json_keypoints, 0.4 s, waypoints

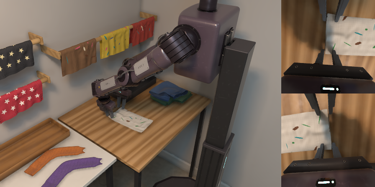R 537 -52 824, -4 22 -97, 100 -4 -5, 26. L 539 61 825, -5 -22 -97, -100 4 4, 26. Base. Camera -287 1061 1822, 44 -72 -54, -84 -53 3
{"right": {"points": [540.7, -79.1, 940.8, 513.5, -51.4, 824.9, 559.5, -53.5, 822.8]}, "left": {"points": [545.8, 87.4, 941.5, 516.5, 61.6, 825.7, 562.2, 59.7, 823.7]}, "base": [0.0, 0.0, 0.000]}

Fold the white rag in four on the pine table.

{"right": {"points": [540.2, -82.5, 937.2, 513.0, -54.8, 821.3, 559.0, -56.7, 819.2]}, "left": {"points": [545.9, 83.1, 928.8, 516.6, 57.4, 813.0, 562.3, 55.5, 810.9]}, "base": [0.0, 0.1, 0.001]}
